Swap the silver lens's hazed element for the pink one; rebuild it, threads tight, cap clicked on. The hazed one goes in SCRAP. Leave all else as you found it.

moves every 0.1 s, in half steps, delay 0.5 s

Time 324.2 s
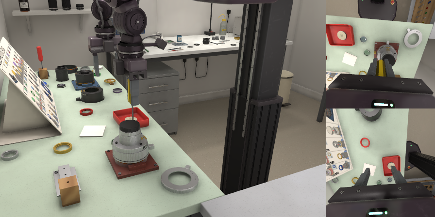C524 R452577497500600500592500540062e451474563 L479578436501600500539500408019e517484378

L501502496500616500500e488472506
L500502497500616500500
L500502497500618500500
L498502499499616502500e485472513
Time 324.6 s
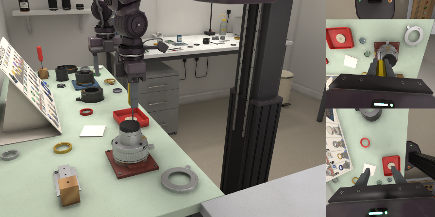C524 R452576497500600500592500540062e451473563 L479580436500600500524500403020e516484378

L500502500499616502500
L500500500499616502500
L500500500500616500500e484468518
L499500502500616500500
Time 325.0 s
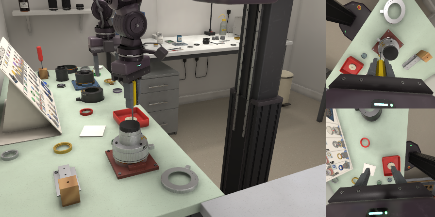C524 R452577497500600500592500540062e451474563 L479580435500600500440500420019e514478379

L499500502500618500500
L500500503502618501500e493486509
L500500503502616501500e496494505
L500500503502616501500e498498503
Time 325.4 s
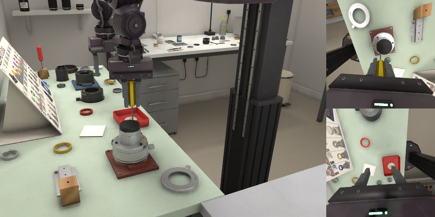C524 R452577497500600500592500540062e451474563 L479580435500600500400500497019e511471382

L502500504502618501500e500504500
L502500504502616501500e499502502
L502500504500616500500e496504505
L503500505500616500500e496500505
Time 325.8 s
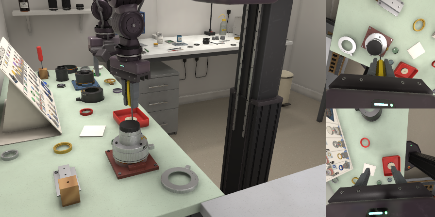C524 R452576497500600500592500540062e451473563 L478580435500600500436500577019e509465385

L505500504502616501500e500500500
L506500502503616500500e502508497
L506500502503618500500e501502498
L506500502503618500500e501502498
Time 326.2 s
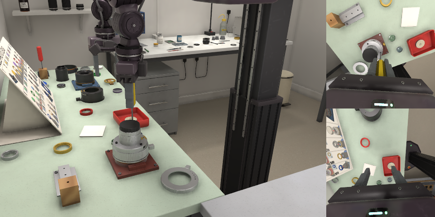C524 R452576497500600500592500540062e451474563 L478580436500600500519500598019e508465386

L506500502500608500500
L504500501500566500500
L503500500501524498500
hold
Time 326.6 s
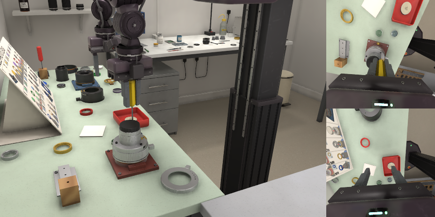C524 R452577497500600500592500540062e451474563 L478580437500600499589500546019e508465386

L504500501502500501500
hold
hold
L502500501501490498500
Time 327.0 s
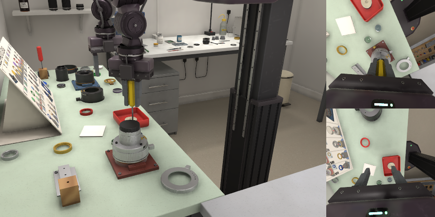C524 R452577497500600500592500540062e451474563 L479580437500600499597500475019e507463387

L502496501501480498500
L502488501502482501500
L503480500502482501500
L501484498500448500500
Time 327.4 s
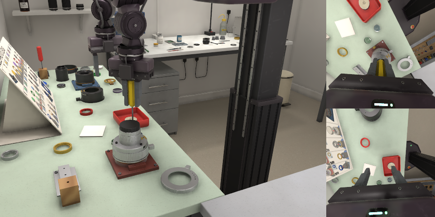C524 R452577497500600500592500540062e451474563 L479580437500600500596500473019e507463387

L501496498500410500500
L498502499500394500500
L497502498500390500500
L500500497500390500500
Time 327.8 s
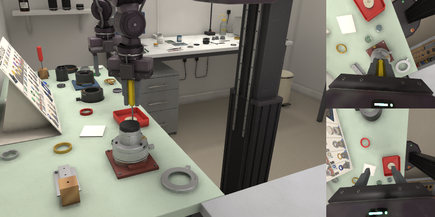C524 R452577497500600500592500540062e451474563 L479579437500600500599500483019e508463386

L501500498500390500500
L501500498499390502500
L501500496499390502500
L501500496500390500500e508526496
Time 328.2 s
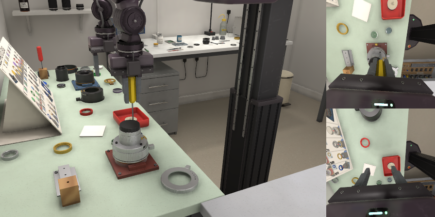C524 R452576497500600500592500540062e451474563 L478577437500600500591500540019e510467383

L502502497500398500500
L504502498500436500500
L504500498
hold
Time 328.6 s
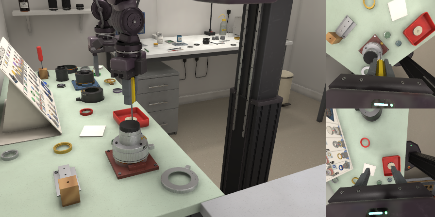C524 R452577497500600500592500540062e451474563 L478578436500600500530500595019e512475381

L503498500500500500500
hold
L503506500
L502512501500508500500
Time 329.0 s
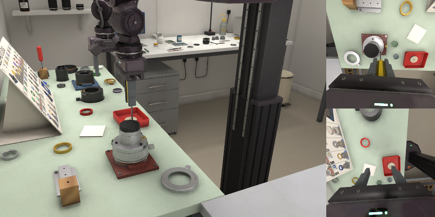C524 R452577497500600500592500540062e451473563 L478578436500600500462500592019e515480379

L502508501500546500500
L502502504502588501500e488480509
L502500504502606501500
L502500504502608501500
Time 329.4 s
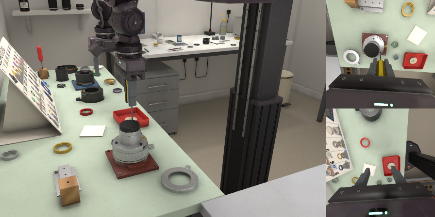C524 R452577497500600500592500540062e451473563 L478578436500600500460500592019e515480379

L505500504502610501500e487468510
L505500504502610501500
L505502504500610500500
L505502504500610500500
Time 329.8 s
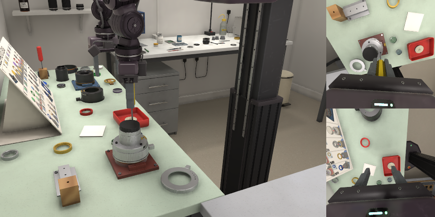C524 R452577497500600500592500540062e451473563 L478580436500600500505500600019e513478380

L506502502500612500500
L506502502502612501500
L506502499500612500500e494488508
L506502499500604500500
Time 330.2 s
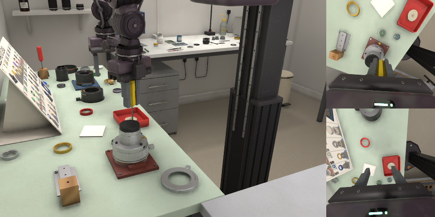C524 R452576497500600500592500540062e451474563 L478580436500600500577500564019e511471382

L506502499500568500500
hold
L503502500500508500500
hold
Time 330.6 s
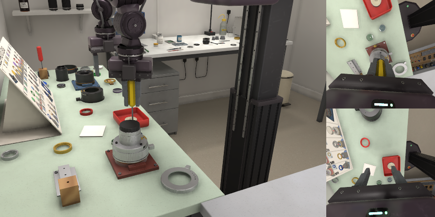C524 R452577497500600500592500540062e451474563 L479580437500600500599500486019e508465386

hold
L504500501500494500500
L503498502500486500500
L502494501500490500500
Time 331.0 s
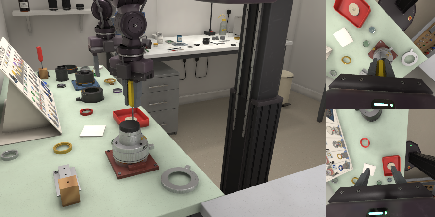C524 R452577497500600500592500540062e451474563 L479580437500600500587500450020e508463386

L503490500
L504484501
L503476502500496500500
L494466511500480500500
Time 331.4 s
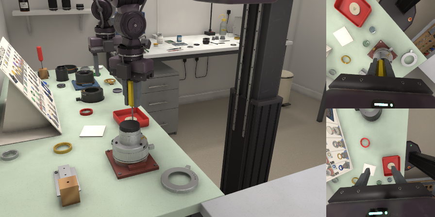C524 R452577497500600500592500540062e451474563 L479580437500600500589500454020e508464386

L484456520500460500500
L474478517500448500500
L455490508500440500500
L448496492500438500500
